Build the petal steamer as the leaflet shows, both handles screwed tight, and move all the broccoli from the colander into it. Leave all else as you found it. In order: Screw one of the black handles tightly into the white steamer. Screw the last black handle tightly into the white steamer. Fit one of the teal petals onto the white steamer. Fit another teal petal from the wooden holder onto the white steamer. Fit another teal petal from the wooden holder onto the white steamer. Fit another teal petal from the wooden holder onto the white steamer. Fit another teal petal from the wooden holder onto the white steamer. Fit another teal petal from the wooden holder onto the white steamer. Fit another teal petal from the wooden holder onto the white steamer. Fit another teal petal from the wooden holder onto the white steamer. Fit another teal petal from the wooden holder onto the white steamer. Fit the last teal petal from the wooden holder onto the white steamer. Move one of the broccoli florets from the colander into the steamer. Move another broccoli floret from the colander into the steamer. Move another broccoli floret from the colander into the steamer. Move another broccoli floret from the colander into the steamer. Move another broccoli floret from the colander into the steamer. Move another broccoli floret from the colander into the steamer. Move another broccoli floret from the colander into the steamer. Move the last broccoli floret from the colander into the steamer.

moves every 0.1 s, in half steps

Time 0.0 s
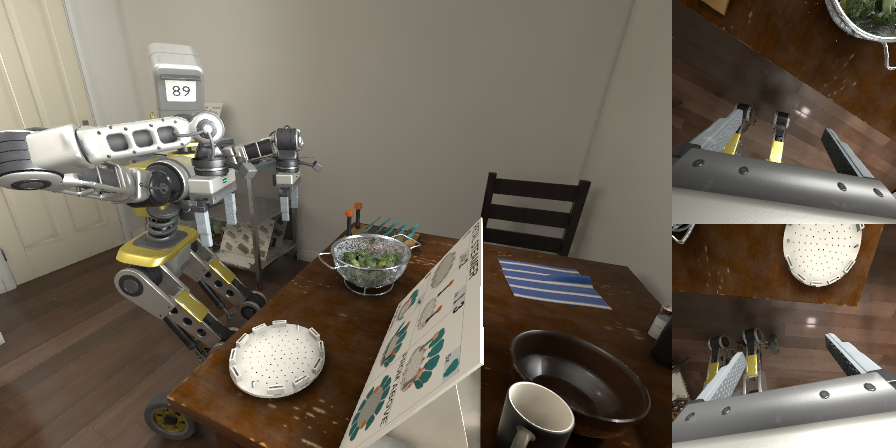C521 R441566403500600500489500401110e374523379 L469579473500600500490500401110e461533545

hold
R500496500 L500496500
R500488500e500488500 L500488500e500488500
R500478500e500478500 L500478500e500476500
R500468500e500468500 L500468500e500466500
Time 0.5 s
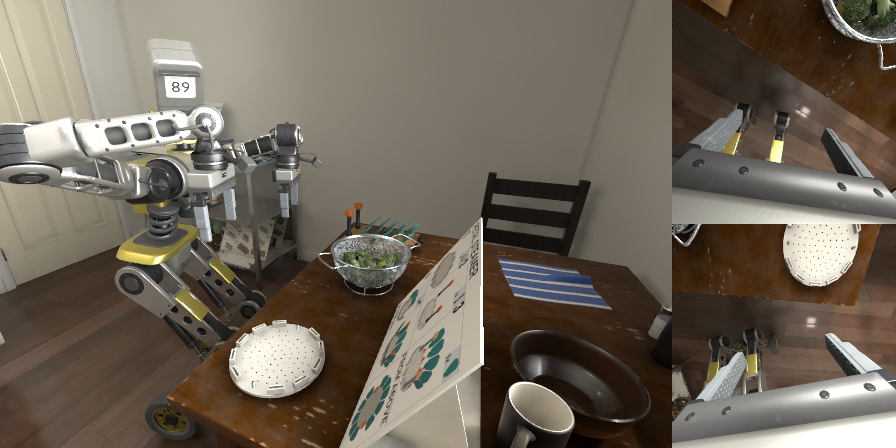C521 R441562403500600500489500401110e374520379 L469575473500600500490500401110e461530545

R500460500e500460500 L500460500e500462500
R500450500e500452503 L500450500e498454499
R500450500e500454503 L500450500e498456499
R500456500e500458500 L500456500e500460500
R500460500e500460500 L500460500e500460500
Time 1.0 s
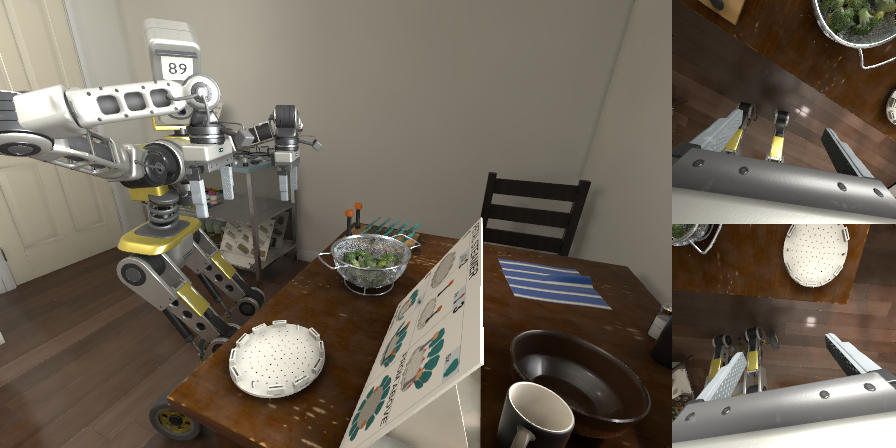C521 R441550403500600500489500401110e374509380 L469563473500600500490500401110e461519544

R500464500e500462500 L500464500e500460500
R500462500e500462500 L500462500e500462500
R500462500e500460500 L500460500e500462500
R500462500e500462500 L500462500e500462500
R500464500e500464500 L500464500e500462500
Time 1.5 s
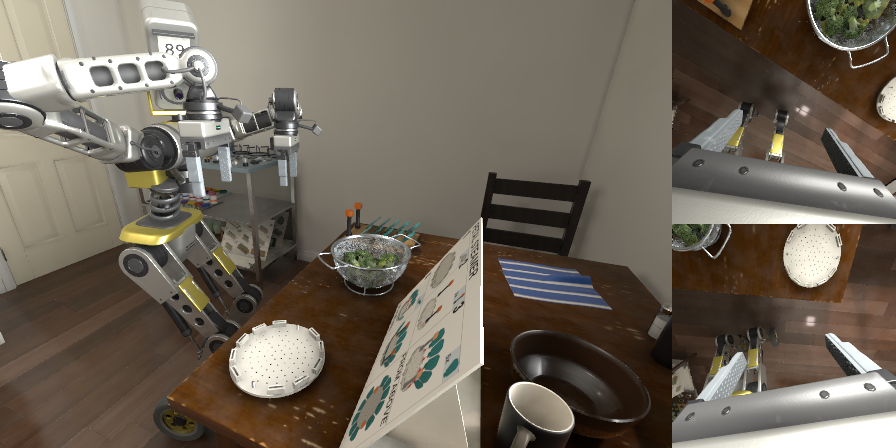C521 R441540403500600500489500401110e374498380 L469553473500600500490500401110e461508544

R500464500e500464500 L500464500e500464500
R500464500e500464500 L500464500e500464500
R500464500e500464500 L500466500e500464500
R500462500e500462500 L500464500e500464500
R500462500e500462500 L500460500e500462500
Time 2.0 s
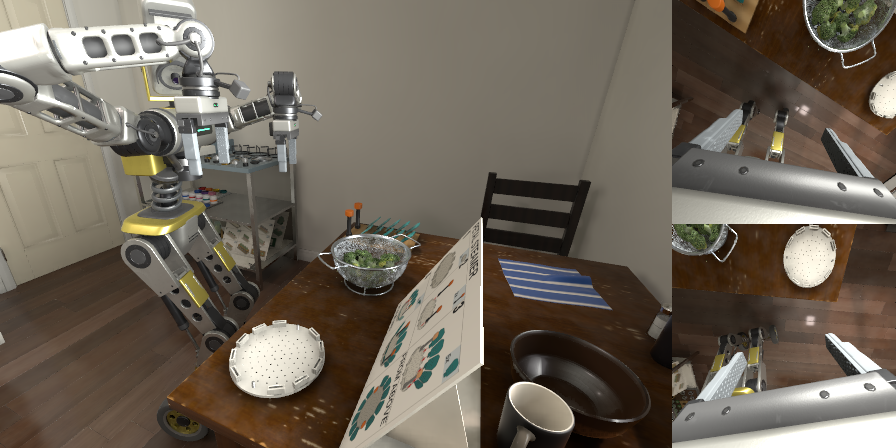C521 R441530403500600500489500401110e374488380 L469544473500600500490500401110e461498544

R500462500e500462500 L500462500e500462500
R500464500e501464498 L500464500e500462500
R500464500e501462498 L500464500e500462500
R500460500e500460500 L500460500e500460500
R500462500e500460500 L500462500e500462500
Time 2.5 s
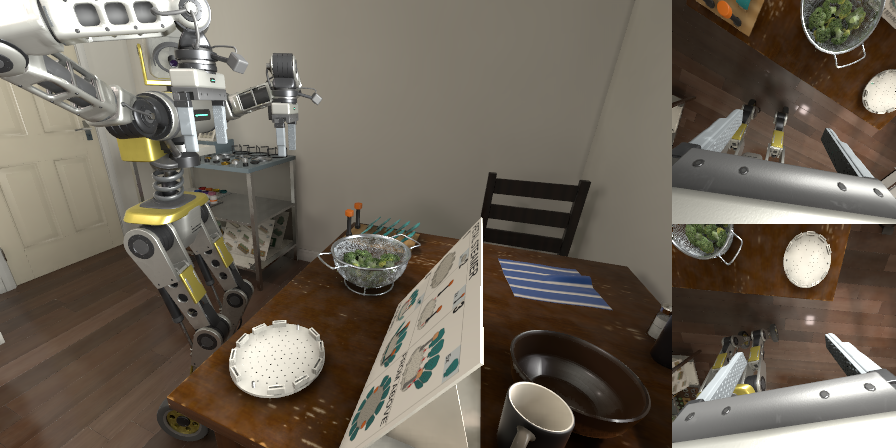C521 R441519403500600500489500401110e374478380 L469532473500600500490500401110e461488544

R500470500e500466497 L500468500e502464501
R500482500e501476496 L500480500e502474501
R500492500
hold
hold
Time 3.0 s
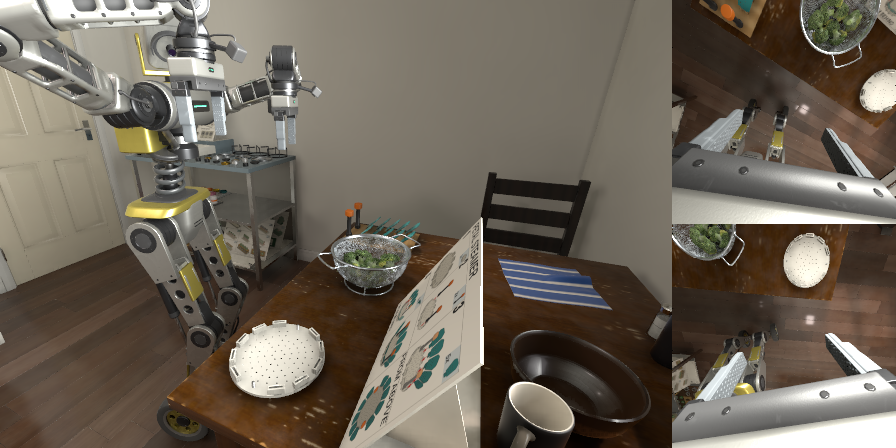C521 R441516403500600500489500401110e374473379 L469529473500600500490500401110e461483545

hold
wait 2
B500500494
B501500485
B502500473
R498500499 B502500463
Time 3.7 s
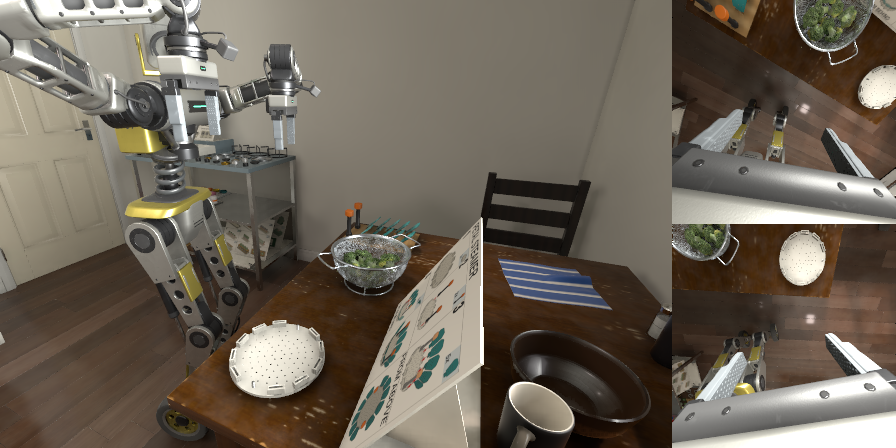C521 R437515401500600500485500401110e369473379 L468528469500600500485500401110e463482541

L500500497 B503500453
B503500444
R498500499 B504500436
B504500430
B504499426
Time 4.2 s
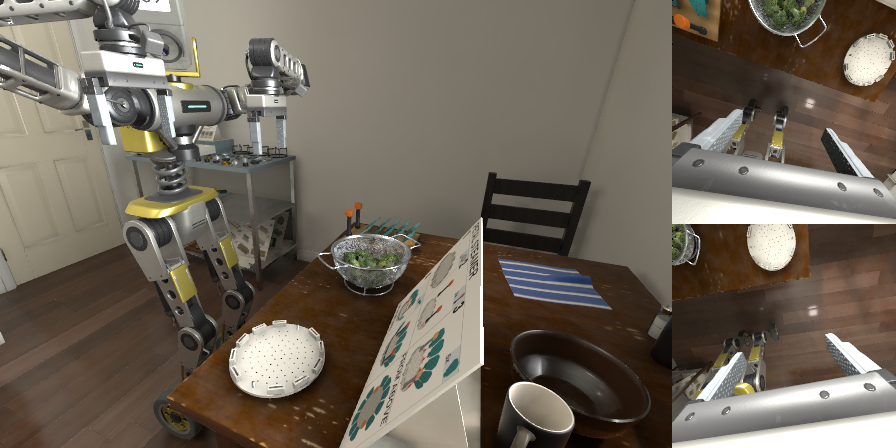C521 R414516389500600500464500407110e344473382 L460529449500600500464500407110e471482520

B504499423
R498498499 B505500421
B505500421
B505500423
B504500427
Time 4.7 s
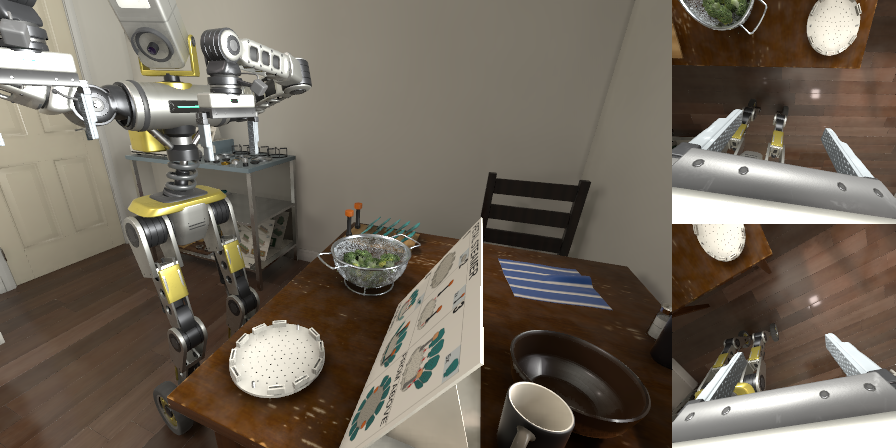C521 R382515381500600500439500421110e312473395 L443529425500600500439500421110e474482490

B504500431
B504499437
B503499445
B502500454
R502500501 B502500464
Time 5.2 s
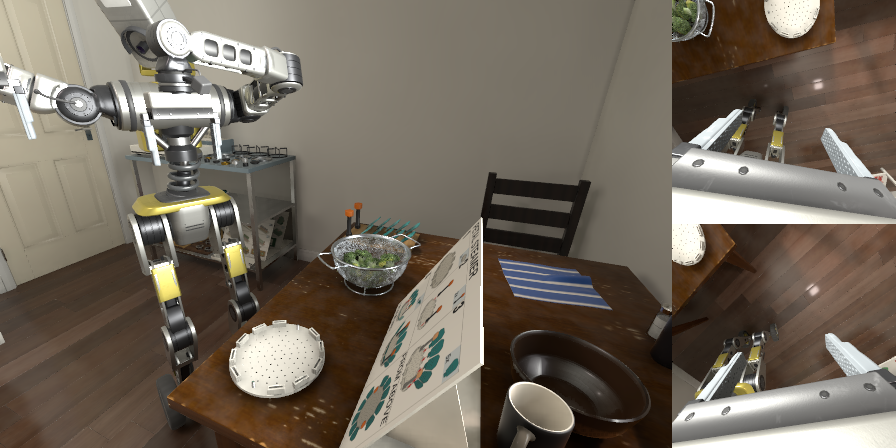C521 R357515381500600500423500436110e291473411 L426529412500600500424500435110e470482467

B502500474
B501500485
R503500500 L502500501 B503500495
R503500500 B513500500
L503500500 B529500501
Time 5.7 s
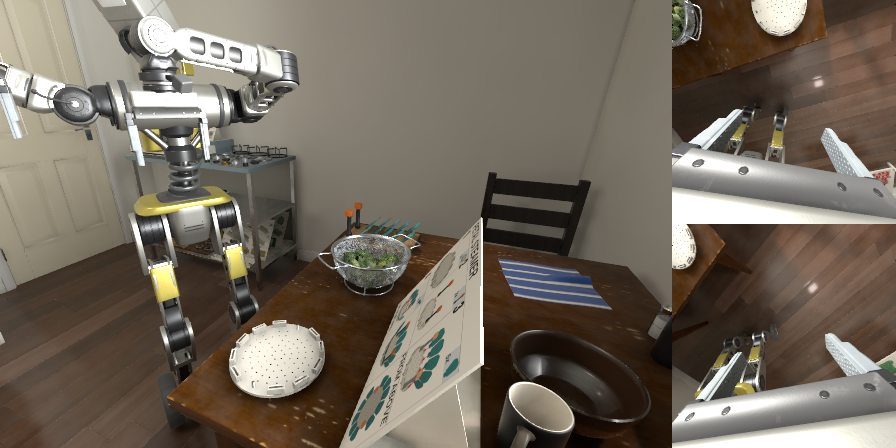C521 R351515381500600500419500441110e288472414 L422528408500600500419500441110e470482461

B543500501
B550500501
B549500501
B541500500
B527500500
